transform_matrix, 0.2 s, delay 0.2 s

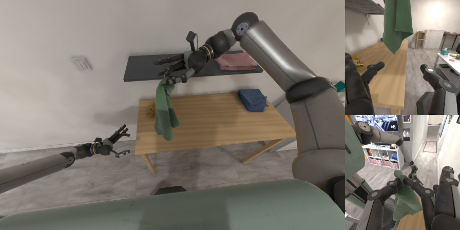R 484 -32 519, -40 86 -31, 91 42 -1, 1, tips 0 -10 146, 23 88 141, 0 9 148, -23 78 145. L 426 218 155, 10 -99 -3, -99 -10 -6, 79, tips 0 49 145, 23 -103 129, 0 -47 146, -23 -103 129. Base. Head -6 52. Camera 130 -7 765, 61 -7 -79, -10 -99 0
right matrix: -0.124 0.908 -0.400 0.484 0.286 0.419 0.862 -0.032 0.950 -0.007 -0.312 0.519; gripper: 0.001; thumb: 0.000 -0.010 0.146; index: 0.023 0.088 0.141; middle: 0.000 0.009 0.148; ring: -0.023 0.078 0.145
left matrix: -0.055 -0.993 0.100 0.426 -0.040 -0.098 -0.994 0.218 0.998 -0.059 -0.034 0.155; gripper: 0.079; thumb: 0.000 0.049 0.145; index: 0.023 -0.103 0.129; middle: 0.000 -0.047 0.146; ring: -0.023 -0.103 0.129
base: 0.000 0.000 0.000
head: -0.105 0.908

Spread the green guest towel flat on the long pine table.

right matrix: -0.123 0.908 -0.401 0.484 0.286 0.419 0.862 -0.032 0.950 -0.008 -0.311 0.519; gripper: 0.000; thumb: 0.000 0.018 0.129; index: 0.023 0.089 0.140; middle: 0.000 -0.033 0.119; ring: -0.023 0.077 0.145
left matrix: -0.027 -0.985 0.170 0.426 0.156 -0.172 -0.973 0.206 0.987 0.000 0.159 0.160; ring: -0.023 -0.102 0.129
head: -0.103 0.906
